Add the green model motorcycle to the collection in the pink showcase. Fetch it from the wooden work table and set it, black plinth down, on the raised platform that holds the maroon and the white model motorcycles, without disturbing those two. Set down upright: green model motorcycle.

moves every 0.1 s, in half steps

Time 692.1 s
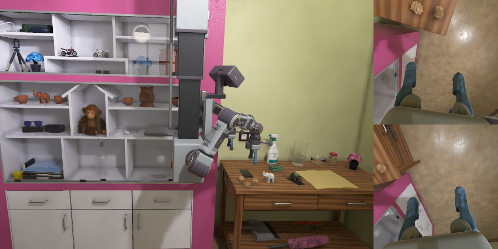C512 R596625593500600500507500400072e551557549 L575629667500600500507500400072e528551632

hold
B502501497
B506502488
B513504475
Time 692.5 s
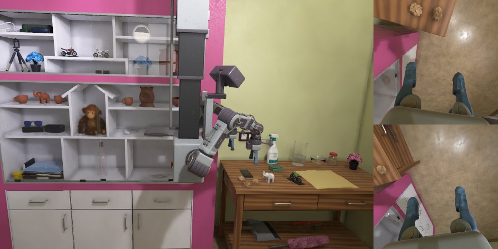C512 R597625592500600500505500400072e552557549 L578629666500600500505500400072e529551632

B520507462
B527509451
B532510441
B537511432
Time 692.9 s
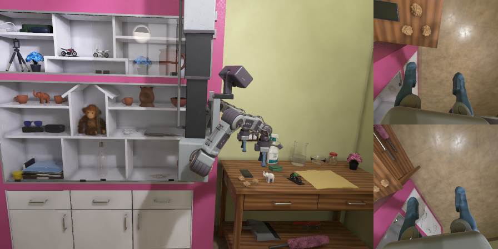C512 R608625583500600500490500400072e556557547 L600629659500600500490500400072e545551632

B540510426
B543509422
B544510419
B544512419
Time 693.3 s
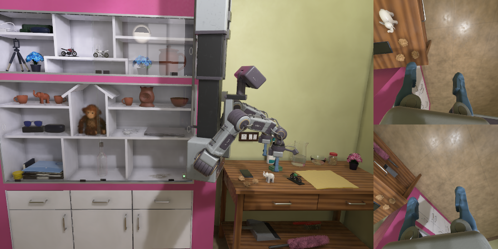C512 R621625564500600500468500405072e562557541 L630629640500600500468500405072e570551627

B542512421
B540512426
B536511432
B532510440
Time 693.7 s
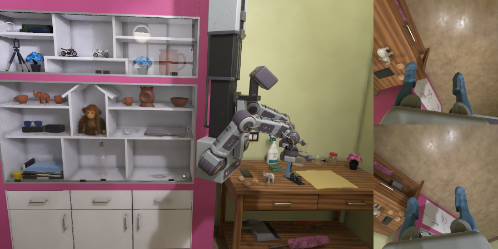C512 R629625546500600500449500414072e567557535 L654629618500600500449500414072e593551617

B527508449
B521506460
B514504473
B507503486
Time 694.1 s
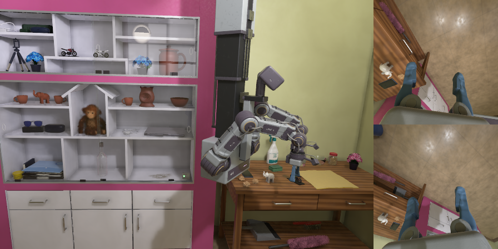C512 R631624536500600500441500419072e568557531 L663629606500600500441500419072e604551610

hold
hold
hold
hold
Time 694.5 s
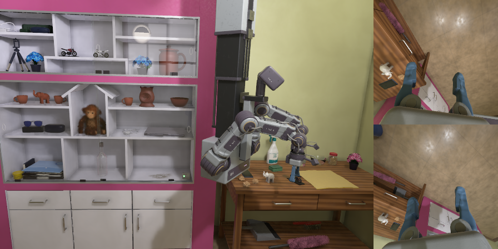C512 R631625536500600500440500420072e569557531 L664629605500600500440500420072e605551609

hold
L502502502500498500500
L509508514500486498500
L523518530497468497500
L538530553497446495500
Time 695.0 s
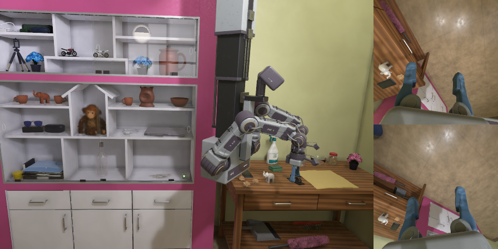C512 R631625536500600500440500420072e569557531 L664630606500600500443500418072e606551610

L550540569496430491497
L558546579497418488500
L562548585499414488495
L562548587499412488500
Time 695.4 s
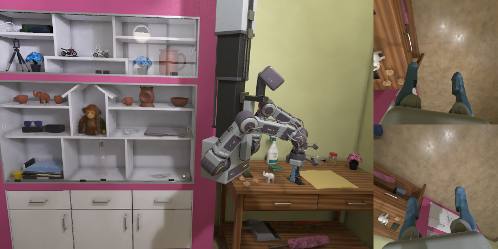C512 R631625536500600500440500420072e569557531 L673637618506600499483500402067e616551613

L563548589501412487500
L563548591503412487500
L563550591505410487500
L563548591505410487500
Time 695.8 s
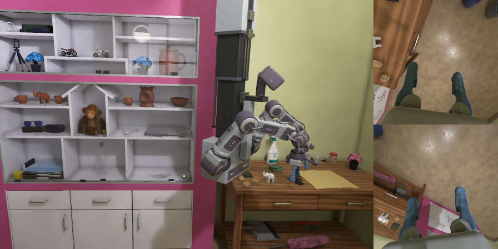C512 R631625536500600500440500420072e569557531 L683645632511599504530500405067e627554618

L563548589507410486496
L563548589508412488500
L561550589510412490495
L561550589510412490500
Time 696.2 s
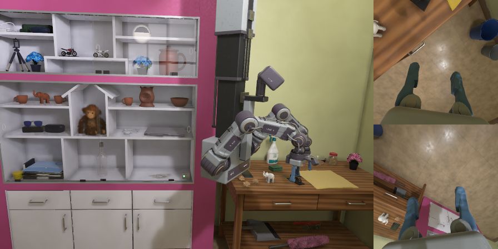C512 R631625536500600500440500420072e569557531 L693653646512598513571500430062e639560623

L561550589512412491500
L561548589513412493500
L561548589513410493500
L559548589513410495500
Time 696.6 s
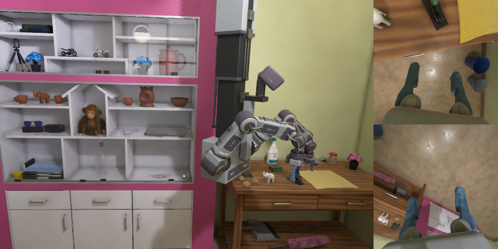C512 R631625536500600500440500420072e569557531 L701660658507597523594501465062e651570629

L558548588514412497497
L555546580512418497500
L549540573512426497497
L540534559510440498500
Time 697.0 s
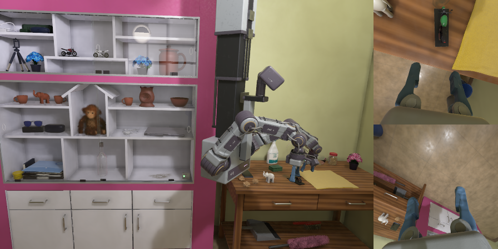C512 R631625536500600500440500420072e569557531 L711668673494595530599501516058e661585637

L529526547508452500500
L519516529504470499500
hold
hold
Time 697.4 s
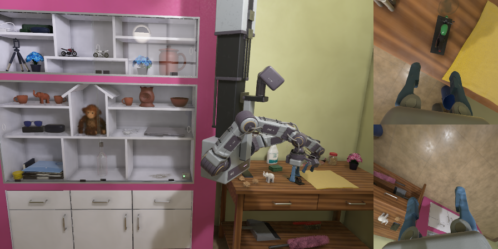C512 R631625536500600500440500420072e569557531 L715671679487594532593501536058e664596641

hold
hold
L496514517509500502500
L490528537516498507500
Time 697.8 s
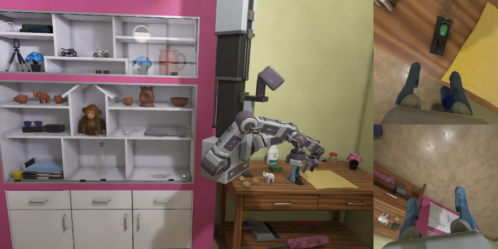C512 R631625536500600500440500420072e569557531 L715671679487594532593500537058e664596641

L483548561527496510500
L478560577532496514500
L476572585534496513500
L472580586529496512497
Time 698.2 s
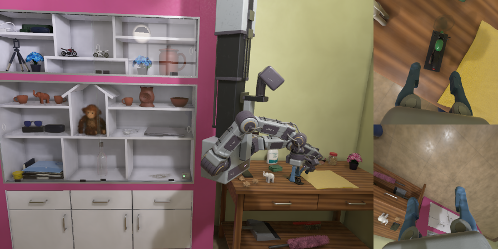C512 R631625536500600500440500420072e569557531 L712680690480587545592500539058e666609642

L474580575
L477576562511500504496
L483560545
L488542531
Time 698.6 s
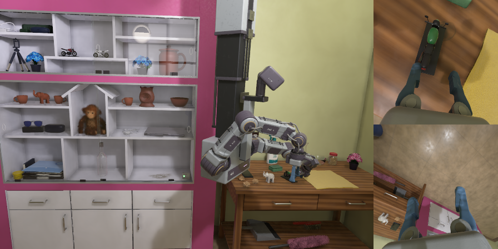C512 R631625536500600500440500420072e569557531 L708693701476581553591501540054e663624648

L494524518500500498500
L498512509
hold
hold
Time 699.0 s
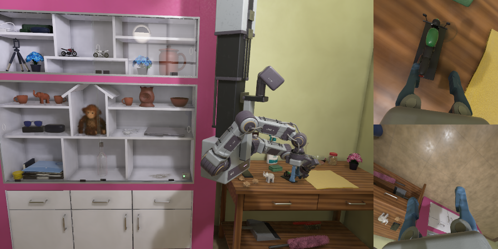C512 R631625536500600500440500420072e569557531 L707695703477582553591500541054e662627650

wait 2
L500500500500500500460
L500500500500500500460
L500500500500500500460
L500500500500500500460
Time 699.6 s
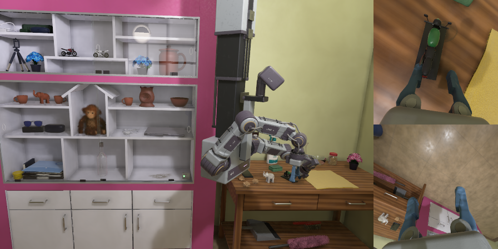C512 R631625536500600500440500420072e569557531 L707695703477582552591500541040e662627650

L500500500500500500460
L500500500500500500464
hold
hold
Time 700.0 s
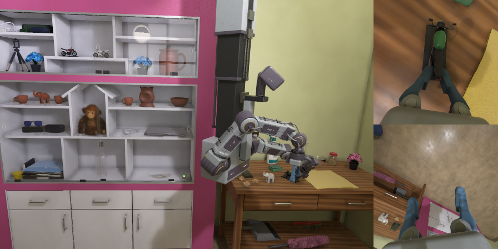C512 R631625536500600500440500420072e569557531 L707695703477582552591500541009e662627650

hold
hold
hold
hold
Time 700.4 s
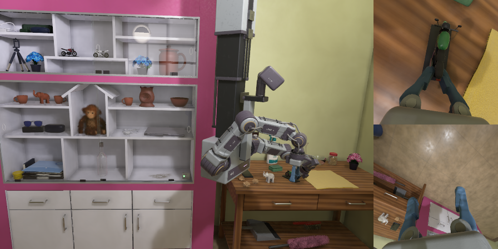C512 R631625536500600500440500420072e569557531 L707695703477582553591500540006e662627650

L502490500
L502470500
L502446491500508500500
L503420477500522500500
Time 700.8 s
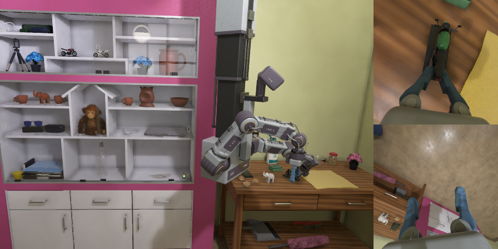C512 R631625536500600500440500420072e569557531 L707691702478582552592500539006e663623649

L503412456502542500500
L502422436502560502500e505362401
L501438422502574502500e491380395
L501452414502582502500e480398398
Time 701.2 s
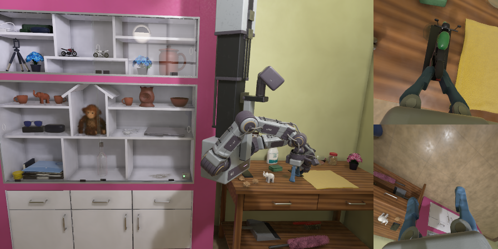C512 R631625536500600500440500420072e569558532 L708680694493582557599499512006e665601635

L503458409500586502500e471412406
L504462407500586502500
L504464405500586502500
L505464403500586500500
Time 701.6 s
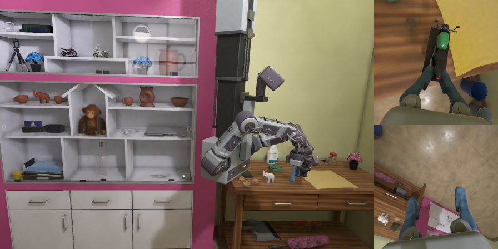C512 R631625536500600500440500420072e569557532 L709673677523582553592500460006e661588621

L506464405500588500500
L505464403500588500500
L503466403500588500500
L503466401500588500500
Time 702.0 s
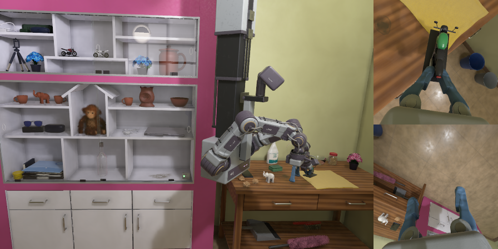C512 R631625536500600500440500420072e569558532 L709668664543582538567500426006e655580614

L504468405500584500500
L504470409500580500500
L503472420500570500500
L503476432500560500500
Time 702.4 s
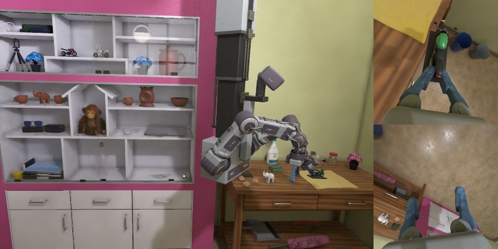C512 R631625536500600500440500420072e569557531 L710663648556582515525500403006e650574612

L501482449500544500500
L501490469500528500500
hold
hold
